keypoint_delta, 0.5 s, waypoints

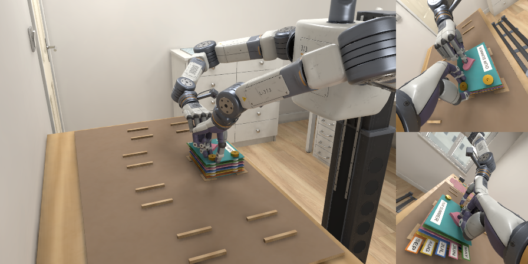R 23 442 976, 17 86 -48, 29 -51 -81, 0, tips 21 44 81, 17 50 125, 6 43 75, -10 40 66, -22 39 60. L 35 444 890, -1 100 1, 58 1 -82, 29, tips 15 -25 124, 23 -70 125, 6 -69 125, -10 -40 66, -21 -39 59. Base. Camera 518, -1 39 92, 100 2 0

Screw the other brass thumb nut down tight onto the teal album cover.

R500502500499501501499501501t501500500i500502500m500500500r500500500l500500500 L500502501522499516482500483t500500501i500501500m500500500r500500500l500500500 B500500500
